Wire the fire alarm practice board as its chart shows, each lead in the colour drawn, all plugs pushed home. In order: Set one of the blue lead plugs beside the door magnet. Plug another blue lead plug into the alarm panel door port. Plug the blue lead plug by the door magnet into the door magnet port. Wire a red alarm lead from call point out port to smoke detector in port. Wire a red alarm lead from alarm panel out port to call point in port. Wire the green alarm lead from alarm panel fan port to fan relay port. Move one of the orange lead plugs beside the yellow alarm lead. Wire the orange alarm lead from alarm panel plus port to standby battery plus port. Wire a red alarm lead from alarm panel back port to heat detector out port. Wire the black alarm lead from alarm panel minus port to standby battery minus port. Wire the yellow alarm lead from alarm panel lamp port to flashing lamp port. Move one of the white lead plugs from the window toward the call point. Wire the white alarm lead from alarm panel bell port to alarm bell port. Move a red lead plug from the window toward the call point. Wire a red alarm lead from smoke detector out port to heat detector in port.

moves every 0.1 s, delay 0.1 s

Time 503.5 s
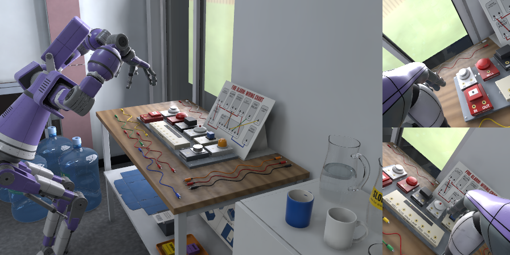C522 R440607657500600500581500559096t515488623i521606624m504606625r487607622e389608598 L409616747500600500419500441096t515512623i521394624m504394625r487393622e341585788

hold
R500503500 L500504500e506512502
R501511501e502511501 L501511500e518536504
R501519501e503519501 L501519501e524553503
R501523500e500521500 L501523501e524557500
R500520499e497517499 L500520500e517544499
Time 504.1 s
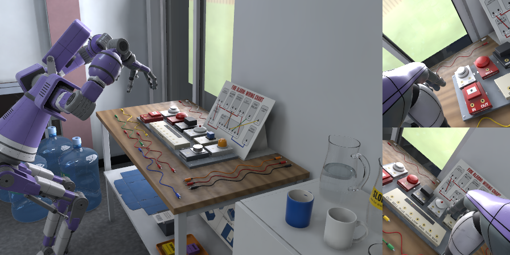C522 R441611658500600500581500559096t515488623i521606624m504606625r487607622e390613598 L410620747500600500419500441096t515512623i521394624m504394625r487393622e347598790

R499513499e496511499 L499514499e509524499
R498504499e496504499 L499504499
Re498499500
hold
L500501500
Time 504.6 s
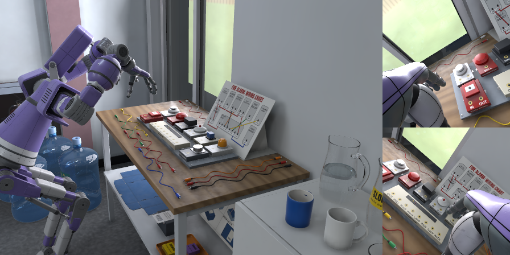C522 R440617657500600500581500559096t515488623i521606624m504606625r487607622e388618598 L409626747500600500419500441096t515512623i521394624m504394625r487393622e352610789

hold
hold
Li499500500m500510500r500504501
Li497500500m500534493r500524499
Li495500500m501554471r501557481
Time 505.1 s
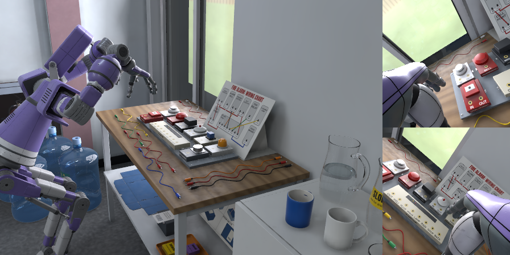C522 R440617657500600500581500559096t515488623i521606624m504606625r487607622e388618597 L409626747500600500419500441096t515512623i520394624m504401625r488397622e352610789

Lm502547457r502558455
Li497500500m502524463r503535451
Lm501507482
Lm500502493
Lm500500495r500500495
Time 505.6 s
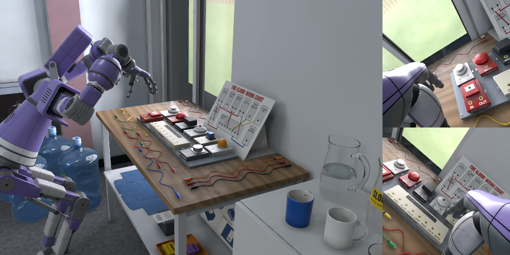C522 R440617657500600500581500559096t515488623i521606624m504606625r487607622e388618597 L409626747500600500419500441071t515512623i515395624m506456579r490461571e352610789

Lm500500496r500499496
Ri499500500m500490500r500497501
Ri497500500m500466493r500476499
Ri495500500m501446471r501442481
Ri495500500m502453457r502442455
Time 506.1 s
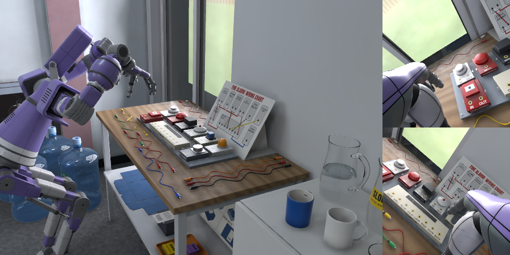C522 R440617657500600500581500559090t515488623i519606624m504580621r487588622e388618597 L409626747500600500419500441072t515512623i515395624m506457574r490460566e352610789

Rm501476463r503465451
Rm501493482
Rm501498493
Rm500500495r500500495
Rm500500496r500501496
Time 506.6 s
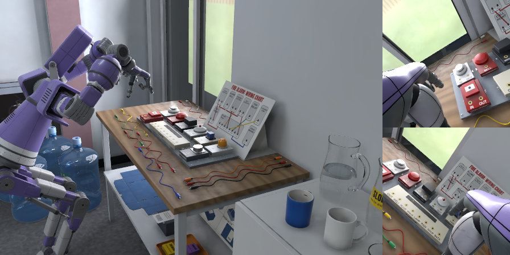C522 R440617657500600500581500559072t515488623i515605624m506543577r490539570e388618597 L409626747500600500419500441072t515512623i515395624m506457574r490460566e352610789

hold
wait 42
B500499500
B499497500
B498495499
B498493499
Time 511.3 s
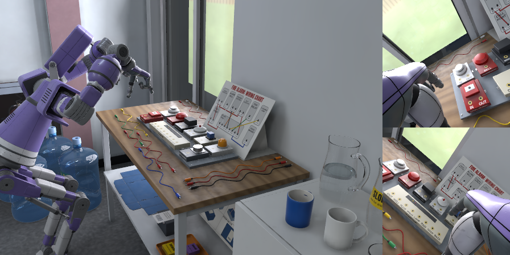C522 R440617657500600500581500559072t515488623i515605624m506544574r490540566e388618597 L410626747500600500419500441072t515512623i515395624m506457574r490460566e352610789

B497491499
B497488498
B496486498
B495484498
B495483498
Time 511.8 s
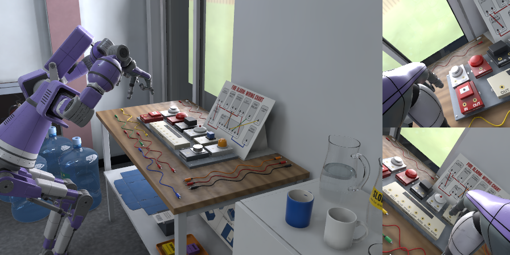C522 R442617651500600500581500559072t515488623i515605624m506544574r490540566e390618591 L412626741500600500419500441072t515512623i515395624m506457574r490460566e354610783

R500500500 B494481497
B494479497
B493478497
B493476496
B492473496
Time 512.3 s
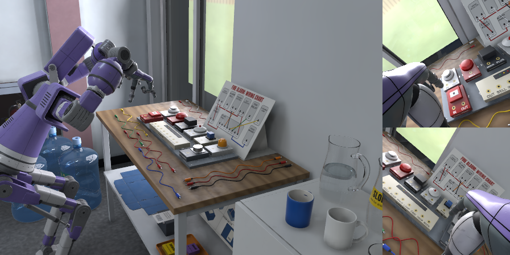C522 R445617639500600500582500558072t515488623i515605624m506544574r490540566e392618580 L416626729500600500418500442072t515512623i515395624m506457574r490460566e359610773

B492471496
B491471496
B491470496
B490468496
B490466495
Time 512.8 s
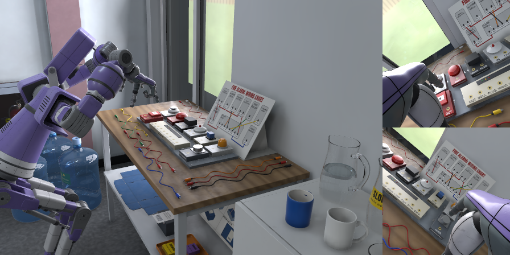C522 R449617624500600500582500557072t515488623i515605624m506544574r490540566e396618564 L421626714500600500418500443072t515512623i515395624m506457574r490460566e365610757

B489465495
B489464495
B489463495
B489463494
B488462494
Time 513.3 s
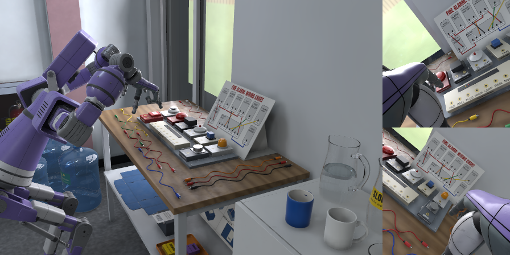C522 R454617603500600500583500555072t515488623i515605624m506544574r490540566e400618543 L428626694500600500417500445072t515512623i515395624m506457574r490460566e373610737

B488461495
B488460495
B488460494
B488460494
B487458494
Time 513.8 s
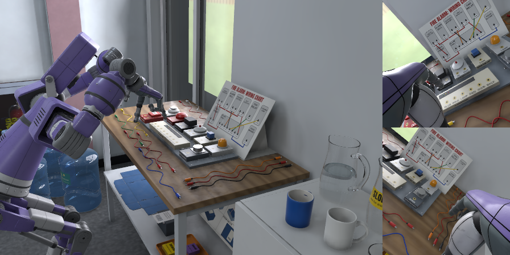C522 R460617576500600500585500553072t515488623i515605624m506544574r490540566e404618521 L436626668500600500415500447072t515512623i515395624m506457574r490460566e381610715

B487458494
B488459494
B488459494
B488459495
B488460495
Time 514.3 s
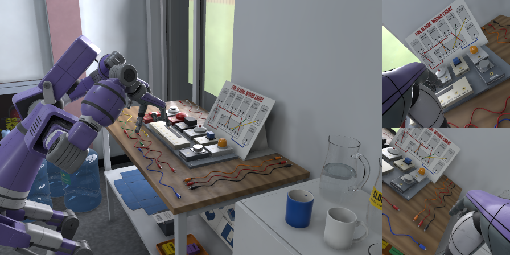C522 R465617551500600500586500551072t515488623i515605624m506544574r490540566e408618496 L443626643500600500414500449072t515512623i515395624m506457574r490460566e389610691

B487459494
B487460494
B488460494
B489462495
B489462495
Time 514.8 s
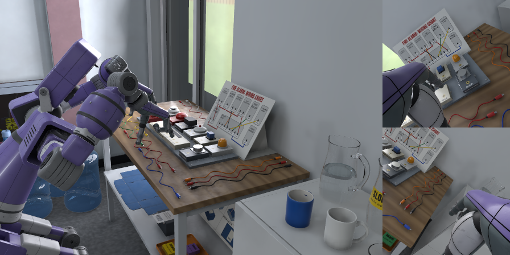C522 R470617526500600500587500549072t515488623i515605624m506544574r490540566e411618473 L449626619500600500413500451072t515512623i515395624m506457574r490460566e397610668

B489463495
B489464494
B489464495
B490466495
B490467496
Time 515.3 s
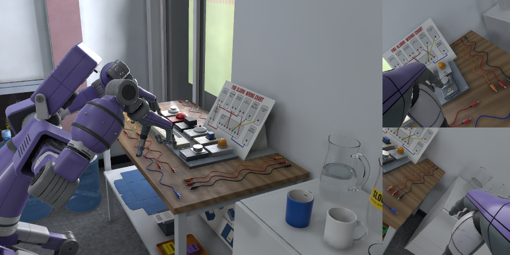C522 R473617504500600500588500548072t515488623i515605624m506544574r490540566e414618451 L455626596500600500412500452072t515512623i515395624m506457574r490460566e403610646

B490469496
B491471496
B492472496
B492474496
B493475496
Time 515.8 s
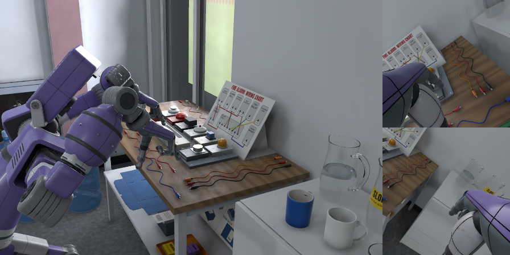C522 R476617485500600500589500546072t515488623i515605624m506544574r490540566e416618433 L459626578500600500411500454072t515512623i515395624m506457574r490460566e408610628

B493477497
B494479497
B494480497
B494482497
B495484498
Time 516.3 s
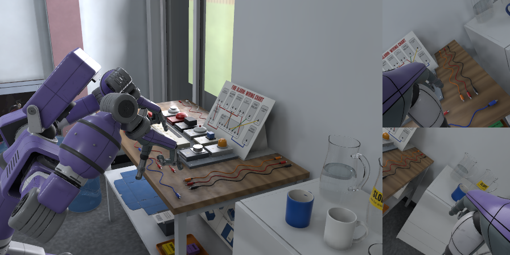C522 R477617472500600500589500545072t515488623i515605624m506544574r490540566e417618420 L461626565500600500411500455072t515512623i515395624m506457574r490460566e411610615

B496486498
B497488498
B497491499
B498493499
B498495499
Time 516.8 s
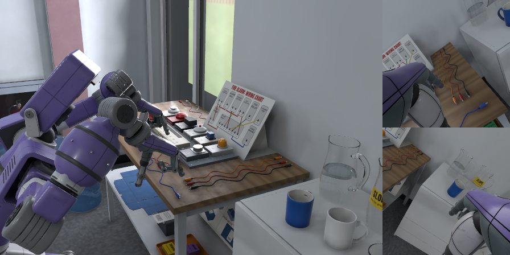C522 R479617462500600500589500545072t515488623i515605624m506544574r490540566e417618412 L463626556500600500411500455072t515512623i515395624m506457574r490460566e413610608

B499496499
hold
hold
hold
hold
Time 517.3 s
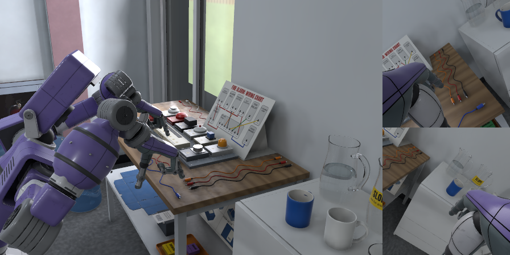C522 R479617461500600500590500544072t515488623i515605624m506544574r490540566e417618410 L464626554500600500410500456072t515512623i515395624m506457574r490460566e414610606

hold
hold
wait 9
Re510509502
Re521518505
Re524519507
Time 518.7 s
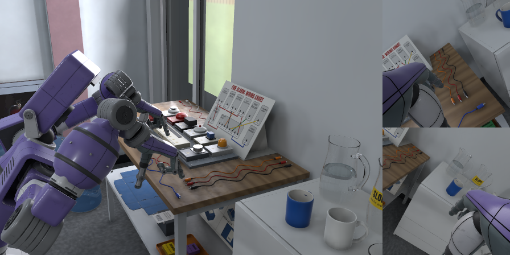C522 R479617461500600500590500544072t515488623i515605624m506544574r490540566e419619411 L463626554500600500410500456072t515512623i515395624m506457574r490460566e414610606

Re520516506
Re514511505
hold
Re505503501
hold
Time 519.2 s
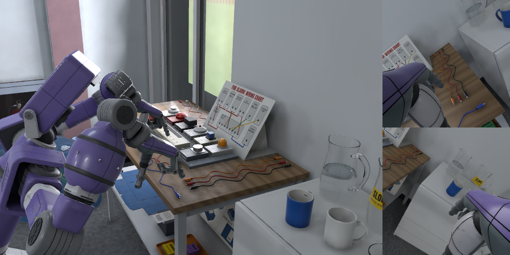C522 R479617461500600500590500545072t515488623i515605624m506544574r490540566e427626413 L464626554500600500410500456072t515512623i515395624m506457574r490460566e414610606

hold
Re503501500
hold
hold
hold
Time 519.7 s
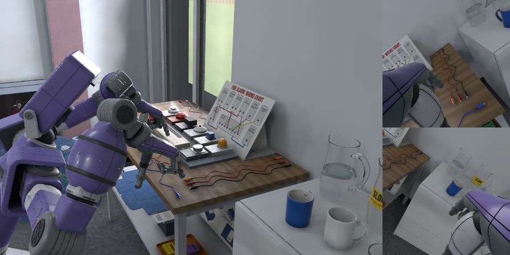C522 R479617461500600500590500544072t515488623i515605624m506544574r490540566e428627414 L464626554500600500410500456072t515512623i515395624m506457574r490460566e414610606

hold
R500502505499500500500t500504501i500491502 L498502507501500500500t500496501i500508501e494496508
R500505510498500499500t500509502i500485502 L495504516502500501500t500491501i500514501e487491516
R501509519496500498500t500512501i500484501 L491506529503500502500t500488501i500515501e477485525
R501513526495500497500t500513500i500489500e514504508 L487509539505500503500t500487500i500513500e468483531
R502516532494500497500t500510500i500489500e514501509 L485511548506500503500t500488500i500513500e462484534
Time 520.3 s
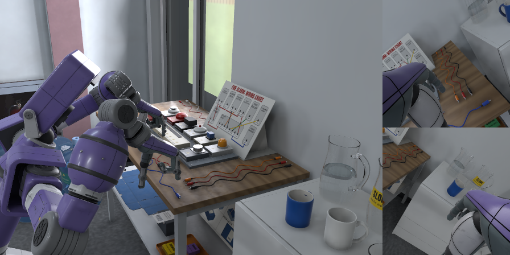C522 R479619465501600497590500544055t515497625i515591626m506544574r490540566e431628415 L461628561499600503410500456056t515503624i515409625m506457574r490460566e409606612

R501516533494500497500t500511500i500489500e513496509 L483512551506500503500t500488500i500512500e463495534
R501517534494500497500t500512500i500489500e512491509 L483513553506500503500t500487500i500512500e466506532
R502517535494500497500t500510500i500488500 L483513553507500504500t500489500i500512500
R502517534493500497500t500509500i500487500 L483513552507500504500t500490500i500512500
R502519535493499497500t500509500i500491500 L483513553507500504500t500491500i500507500
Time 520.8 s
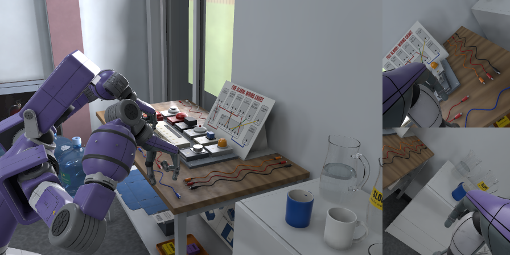C522 R480628482507599486590500544029t515515625i515573626m506543574r490540566e438625421 L453634588493599514410500456026t515484624i515428625m506457574r490460566e390605629

R502517534494499496500t500510500i500493500 L484513552507500503500t500490500i500505500
R502517534494500496500t500511500 L483513552507500503500t500496500i500501500e464512520
R501517534494500497500t500504499i501493498r500500499 L483513551507500503500t500492498i501512497m500500499r500500499e465511516
R501518535493500497500t501513496i502485495m500500497r500500497 L483513553507500504500t500499500i500502500m500499500r499500500e464513515
R502517535493500497500t500501500i500501500m500501500r500501500e521491532 L484513552507500504500t500498500m500500501e466515513
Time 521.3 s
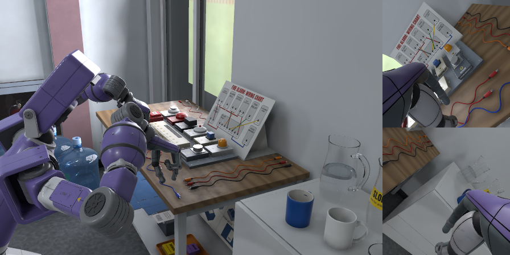C522 R481637500513596474590500545009t515529625i516561625m506543574r490540566e452623434 L443641617488596527410501456009t515472624i516439625m506457574r490460566e371613641

R502517534494500496500t500506499i500498500m500500499r500500499e517486531 L483513552507500503500t501490498i501507498m500500499r500500499e466515510
R501517534494500496500t500510497i501493497m500500497r500500497e515484532 L483513553507500503500t500499500i500498500m500501500r501500500e466514508
R501518535494499497500t499499501i499505501m500500501r500500501e513482535 L483513553507500503500t500498500i500502500m500500499
R502518535493499497500m500500502e511480537 L483514553507500503500t499503501i499494501m500500501r500500501
R502517534493500496500t500493502r500500503e511485540 L483514553507500503500i499496501
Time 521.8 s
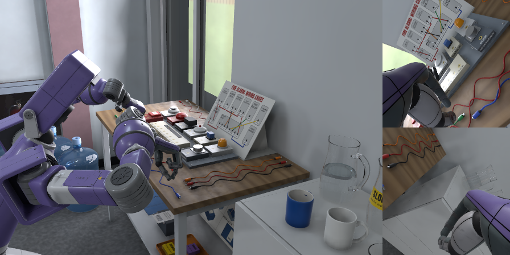C522 R482646518519591462589500545000t515538622i517553623m506544572r490540563e461616452 L434648645482591538410500456003t516467624i516442625m506457574r490460566e354620646

R502516534493500496500e510490543 L483513552508500503500
R502517534493500496500e507489544 L484513551509500504500
R501517534491500495500e503486550 L483515552510500505500
R501516534489499494500e499485552 L483516551511501505500
R501516535488499494500e496488554 L483516551512501505500
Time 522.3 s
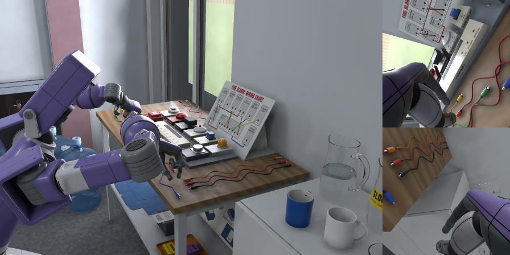C522 R484655536525582449590500544006t515531624i515561625m506544574r490540566e466609476 L425655674475582551410500456006t515468624i515438626m506456575r490460566e341626647

R501515534489500494500e492490554 L484515551513500505500
R501516535488500493500e490497556 L484516552513500506500
R502516533488499494500e490507551 L484517550513501506500
R501520532488499494500e489514549 L485520547513501506500
R501523528489499494500e488518545 L486523542512500505500
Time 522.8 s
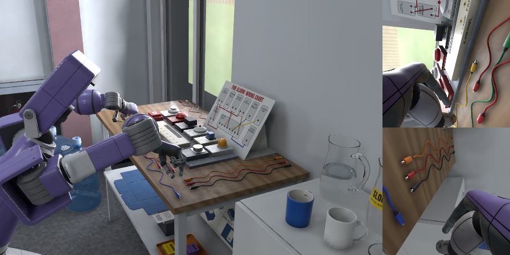C522 R484662552533567433590500544006t515531624i515561625m506544574r490540566e461606505 L416662699468568566410500457006t515468624i515438626m506456575r490460566e336631646

R501527521491499495500e490519534 L491526530510500504500
R501529513493500496500 L495529519508501503500
R500526506496500497500 L498526509505501502500
R500518501498499499500 L500518502503500501500
R500509499 L501509499
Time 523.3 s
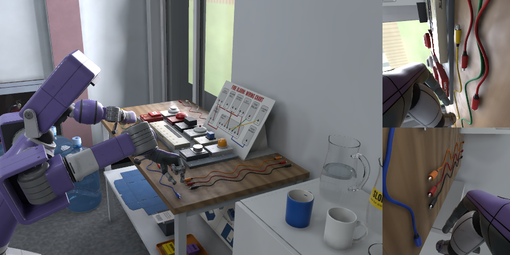C522 R485676563538551423590500544006t515531624i515561625m506544574r490540566e457617523 L410676717463551578410499457006t515468624i515438626m506456575r490460566e337634646

R500503500500500500500
hold
hold
R499503497 L500503497
R499507494 L500507495500499500500
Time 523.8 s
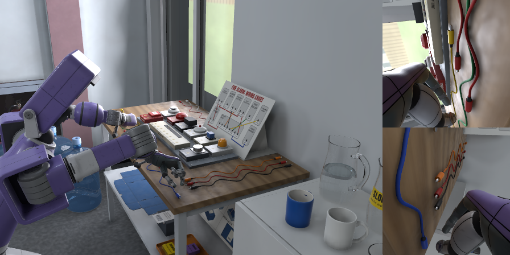C522 R485679563539550423589500545006t515531624i515561625m506544574r490540566e457619524 L411679717463550578410500457006t515468624i515438626m506456575r490460566e337635647

R498512492 L500512493500497500500
R498514492 L501514493500497500500
R498514493 L500514494500498500500
R499511496 L500511496
R500507498 L500508498
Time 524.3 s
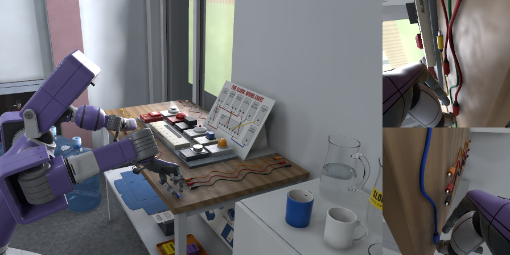C522 R484685559539550423589500545006t515531624i515561625m506544574r490540566e458622522 L410684714460550577411500454006t515468624i515438626m506456575r490460566e339636647

R500505499 L500506499
R500503500
hold
hold
R500501500
hold
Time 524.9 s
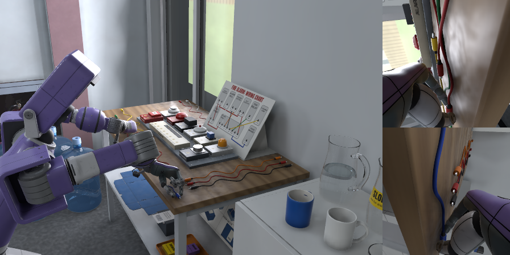C522 R484687559539550423589500545006t515531624i515561625m506544574r490540566e458623522 L410687713460550577411500454006t515468624i515438626m506456575r490460566e340637647

R500501500
Ri500501500
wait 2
Rt500504500i500497500 Lt500496501i501506500
hold
Rt500504500i500496500 Lt500495500i501507500
Rt500504500i500495500 Lt500496499i501506499
Rt501504500i501494500 L500501501t501494498i501507498m500500499r500500499
Rt501502500i501496499 Lt501490497i502511496m500500497r500500497
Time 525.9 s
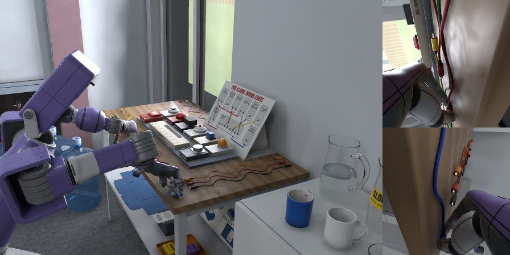C522 R484687559539550423589500545002t515535624i515560626m506544574r490540566e458623522 L411687713460550577411500454001t515465625i516441627m506457575r490460566e340637647

Rt501506498i501492497m500500499r500500498 Lt501487496i502513495
Rt501510496i502488495m500500497r500500497 Lm500500497r500500497
Rt501511496r500500497 Li502513495m500500497r500500497
Rt501512496i502487496m500500497r500500497 Lt502487496m500500497r500500497
Rm500500497r500500497 Lm500500497r500500497
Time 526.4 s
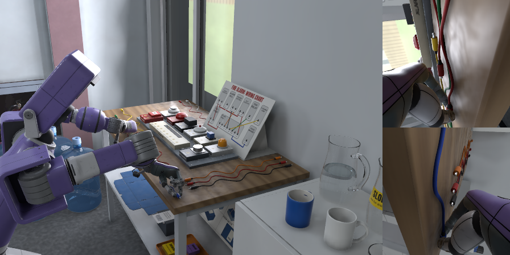C522 R484687559539550423589500545000t515536624i516558625m506544572r490540563e458623522 L411687713460550577411500454000t514464625i516442626m506456570r490459562e340637647

Rt502511497m500500497r500500497
Rm500500497r500500497 Lm500500497r500499497
hold
Rm500500497r500501497 Lm500500497r500499498
hold
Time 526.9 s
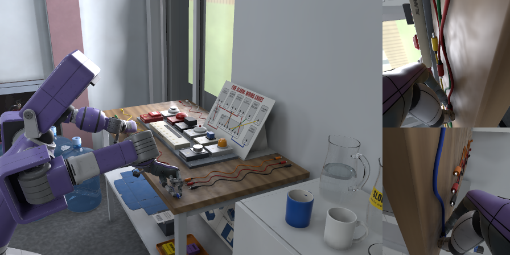C522 R484687559539550423589500545000t515536624i516558626m506544567r490541559e458623522 L411687713460550577411500454000t515464625i516442626m506456566r490459557e340637647

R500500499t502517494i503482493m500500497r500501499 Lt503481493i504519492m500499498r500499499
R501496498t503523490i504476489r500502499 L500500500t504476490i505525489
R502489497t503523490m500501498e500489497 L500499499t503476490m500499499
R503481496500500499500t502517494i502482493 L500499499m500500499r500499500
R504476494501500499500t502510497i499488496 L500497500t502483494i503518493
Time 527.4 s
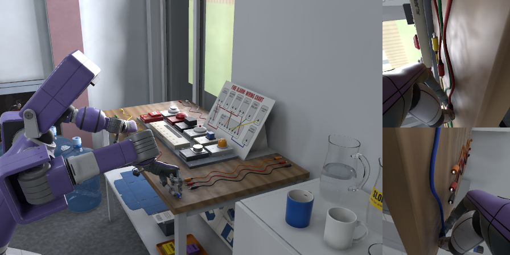C522 R485685558539550423589500545000t514538624i519557626m506545564r490543556e459621521 L411687713460550577411500454000t515463624i516443626m506455563r490457556e340637647

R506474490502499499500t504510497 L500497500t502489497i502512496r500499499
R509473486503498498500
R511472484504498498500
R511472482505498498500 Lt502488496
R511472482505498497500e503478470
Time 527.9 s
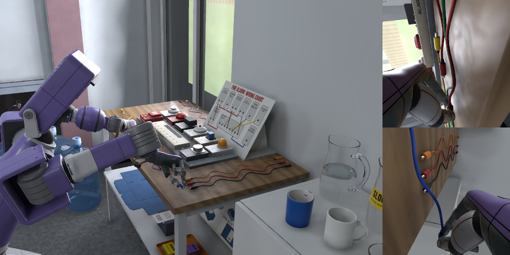C522 R488673553542552425588496547000t516537624i516557626m507545563r490543556e461611511 L410685713460550577411500454000t515464625i516443626m506455563r490456555e339637647

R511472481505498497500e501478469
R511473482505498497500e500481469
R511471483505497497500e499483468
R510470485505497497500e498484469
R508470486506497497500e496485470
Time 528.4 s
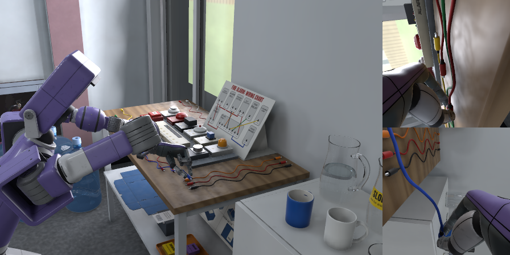C522 R495656543549557434585486550000t516537624i516557626m507545563r490543556e462601494 L411685713460550577411500454000t515464625i516443626m506455563r490456555e339637647

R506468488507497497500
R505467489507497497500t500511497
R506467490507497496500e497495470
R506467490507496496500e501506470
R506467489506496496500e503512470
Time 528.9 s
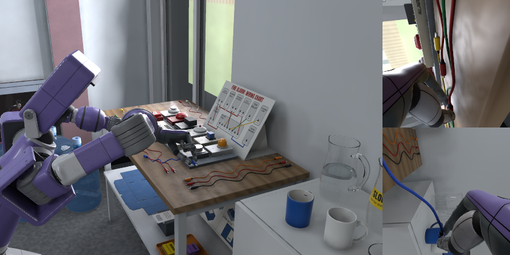C522 R498639537556562444581475553000t515536625i516557626m507545563r490543556e460595479 L411685713460550577411500454000t515464625i516443626m506455563r490456555e339637647

R507467488507497496500t501513495i502487495e503514472
R506467489507497496500t502515494i503485494e500509475
R506468490507496496500t501512496i502489496e499509478 L500500500
R506467490507496496500e500512480
R506469489506497497500i501487495e500511483
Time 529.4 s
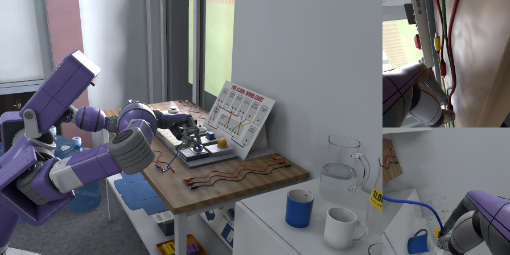C522 R502621532564564457575462554000t515537624i517557626m507545563r490543556e460600464 L411685713460550577411500454000t515464625i516443626m506455563r490456555e339637647

R506469489506497497500i501488496e500511484
R504473491506497496500t501513496i502488496e499508488
R503481494504498497500
R502489497502499499500t501511497i502488496
R501495499
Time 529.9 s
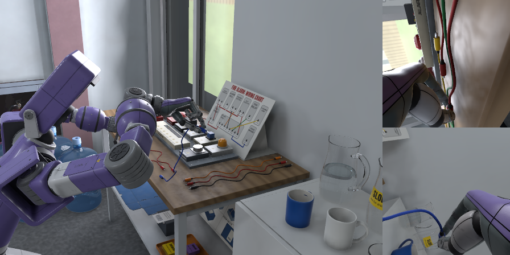C522 R505607527569564467570452554000t515537624i516557626m507545563r490543556e460605457 L411685713460550577411500454000t515464625i516443626m506455563r490456555e339637647

hold
R500500500500500499500t502512496
hold
hold
hold
